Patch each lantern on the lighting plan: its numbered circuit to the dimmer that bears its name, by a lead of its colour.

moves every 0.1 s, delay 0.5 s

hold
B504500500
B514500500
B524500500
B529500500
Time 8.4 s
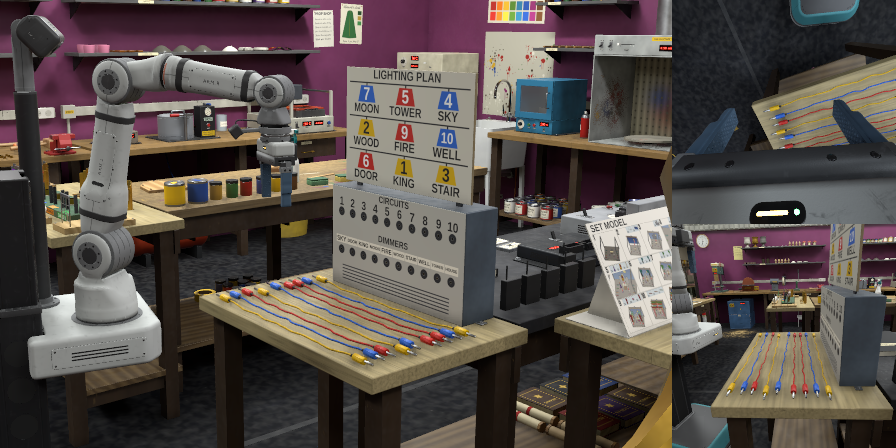C513 R467590704500600500457500590110e379528731

B526500500
B517500500
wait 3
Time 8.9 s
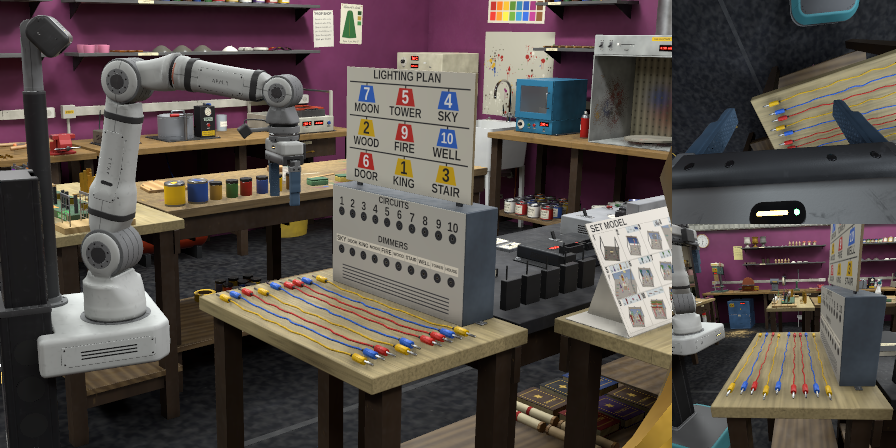C513 R475590708500600500457500590110e386528735

hold
hold
hold
hold
R500505500e500505500
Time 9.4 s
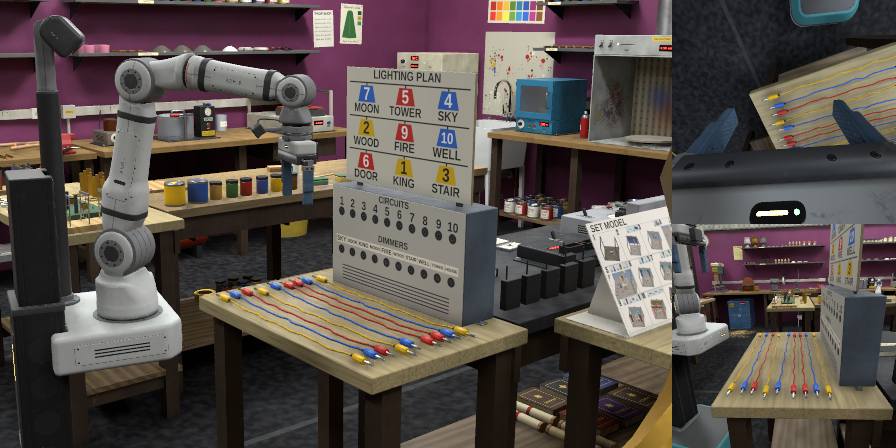C513 R478590709500600500457500590110e390528737

R500512500e500513500
R500520500e500520500
R500526500e500522500
R500528500e500522500
R500524500e500522500
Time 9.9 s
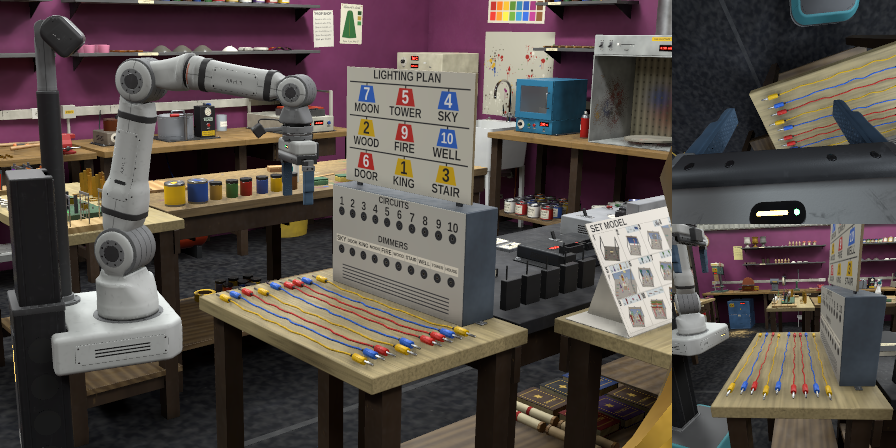C513 R478591709500600500457500590110e390528737

R500521500e500522500
R500520500e500522500
R500521500e500522500
R500522500e500522500
R500519500e500522500
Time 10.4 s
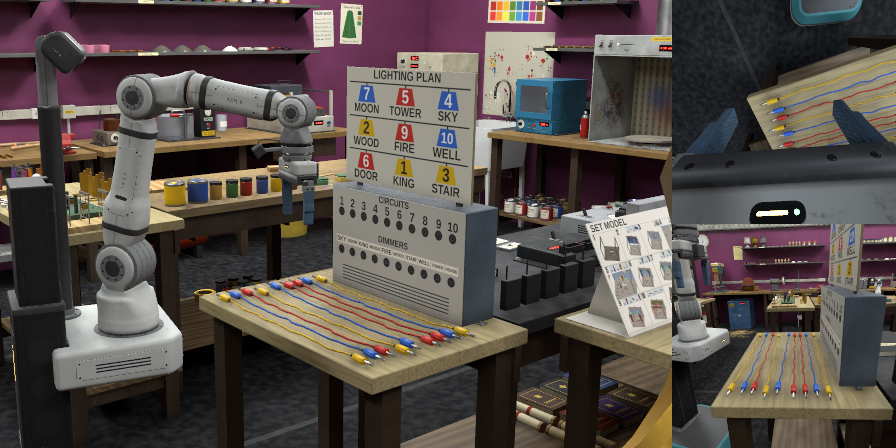C513 R478603709500600500457500590110e390539737

R500511500e500518500
hold
R500500500
hold
hold
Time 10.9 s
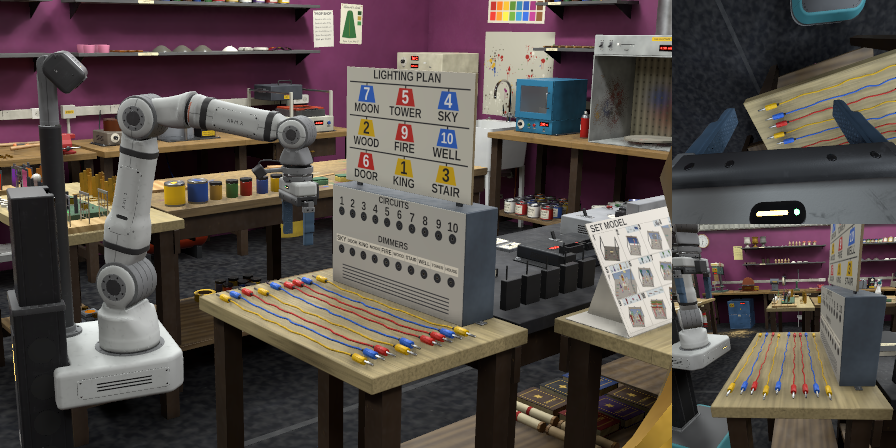C513 R478614709500600500457500590110e390551737

hold
R500502506500498499495
R501504514500496498482
R501506525501493496500
R502509533502490494470
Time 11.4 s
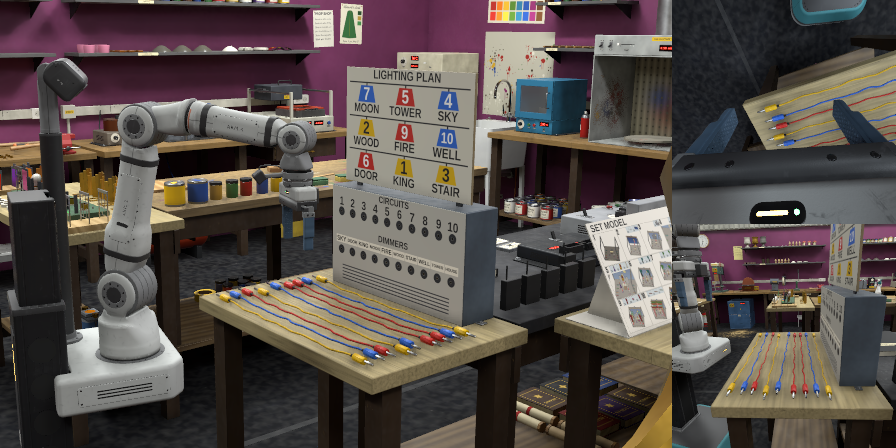C513 R478615709500600500457500590110e390553737

R503511543502487492500
R504513551503486491471
R504514555503485490500
R504515556504484490478
R503515557505484491500
R503515557505484492489
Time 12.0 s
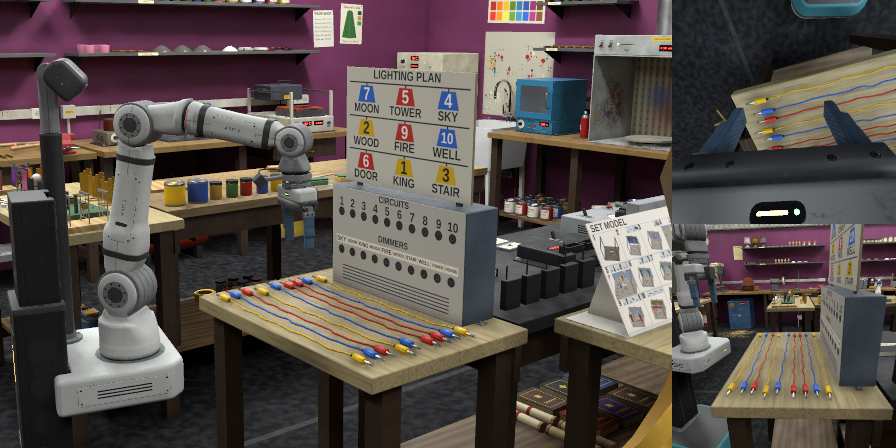C513 R479618720507600502447502585080e384552740

R503514557505485492500
R502514557506485492495
R502514558506486493500
R502514558506486494500
R502514558506486494500
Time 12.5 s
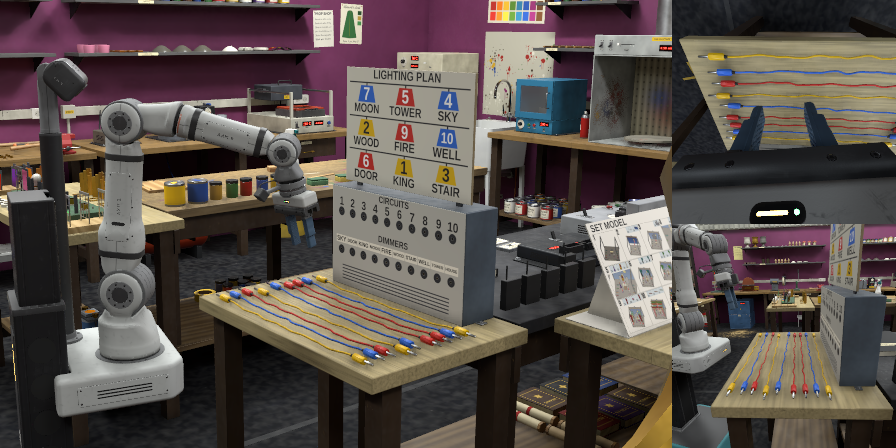C513 R480626749521597512427508568041e377551742

R501514557507486494497
R501514557507486494500
R502514558507486495500
R502514558507486496500
R502514558507486496500
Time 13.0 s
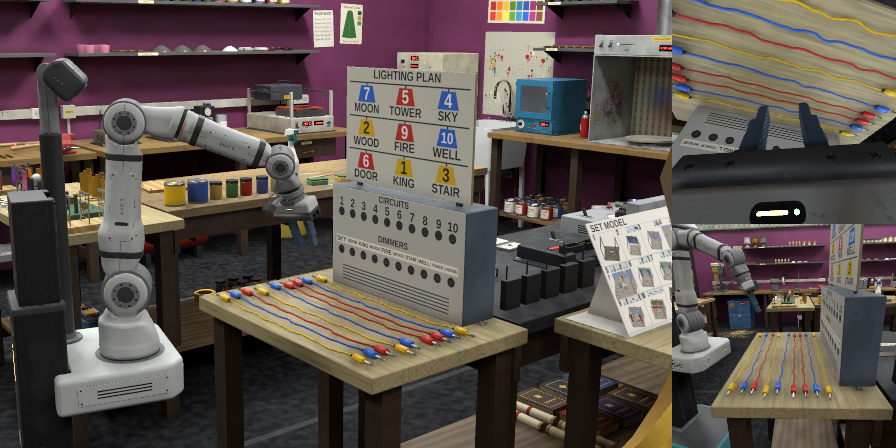C513 R481633778528592527413512548033e380552743

R501514557507486496500
R501515557508486496500
R502516557508487496500
R502516557508487496500
R502517557508486497500
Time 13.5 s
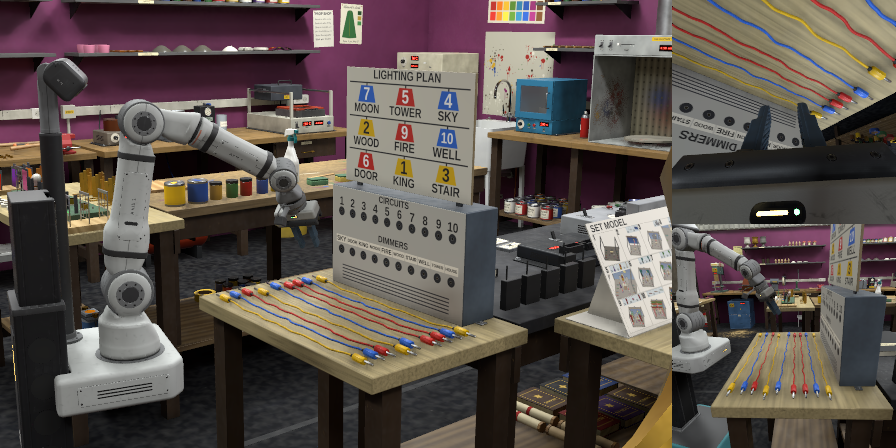C513 R481640805527587542406515529030e387552747

R502518556508486498500
R503520555507486498500
R503523553507487498500
R504528549507487498500
R505533543507487499500
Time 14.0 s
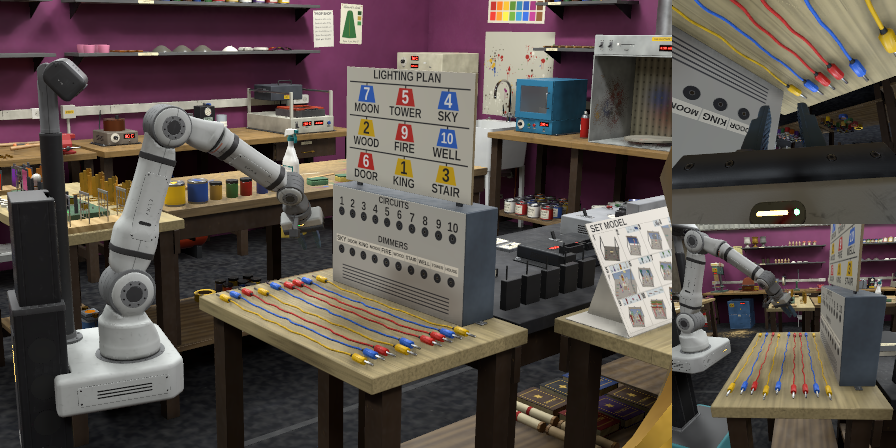C513 R481649837520578559402520506030e403558761

R507535530505489500500
R508534516503491500500
R507526506502494500500
R505518502501496500500
R502509500
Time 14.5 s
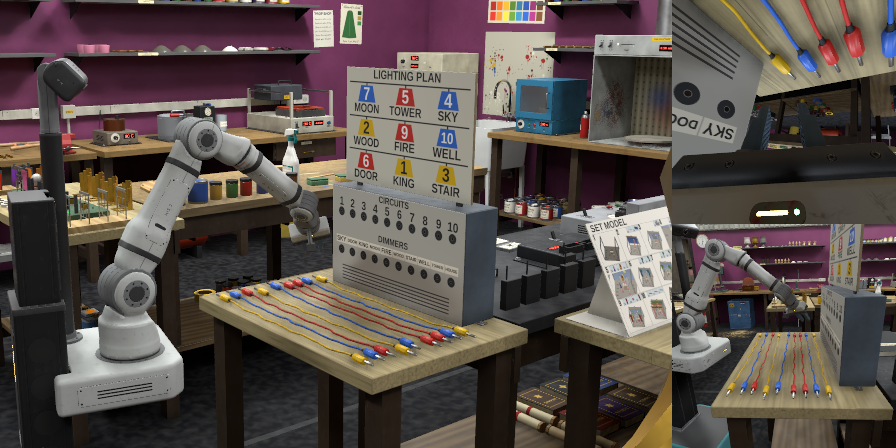C513 R482661863506570571404524485030e419569777

R501503500
hold
hold
hold
R501504500
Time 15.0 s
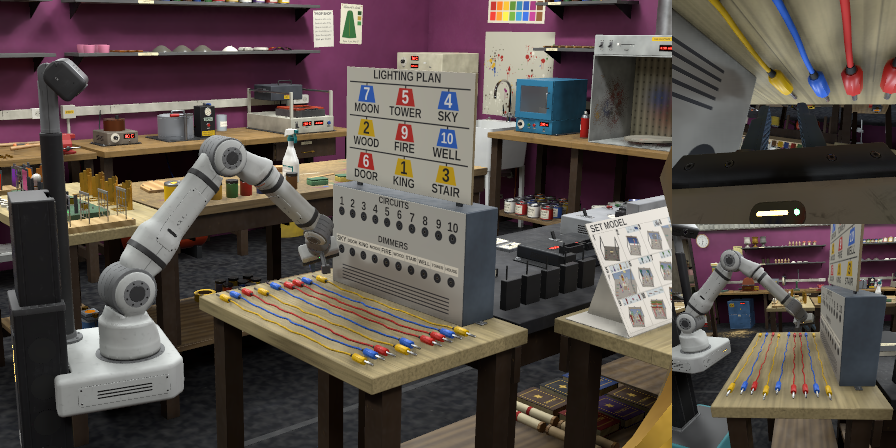C513 R485674870497567574406524474030e428578782

R502508501
R504513502500499499500
R505515502
R504515502500499500500
R503511501500499500488
R501506500
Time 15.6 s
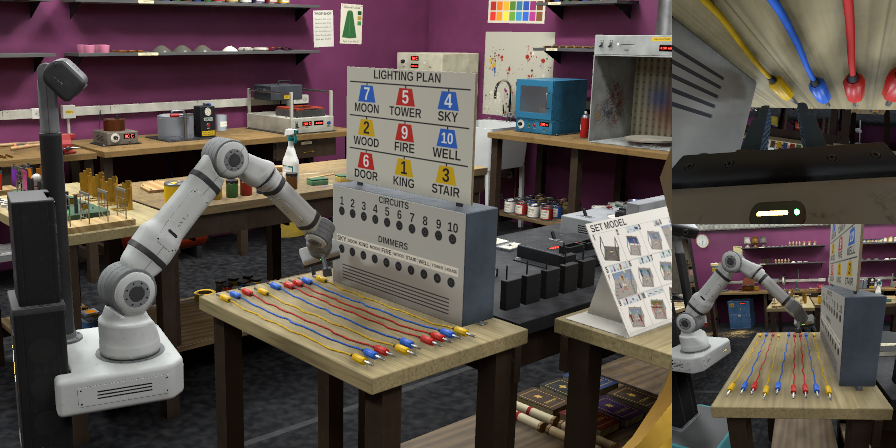C513 R485676870497567574406524474030e430579783

R500502500
hold
hold
R499502500499500500490
R499502500499500500490
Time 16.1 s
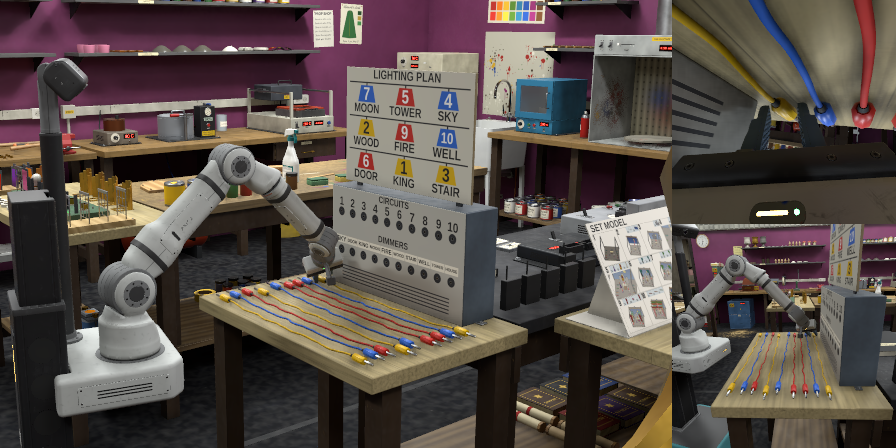C513 R487682871496567574407525472024e433583785

R499502500500500500491
R499502500500500500491
R499499500500501500492
R497493500499503500500
R496484498500506501500
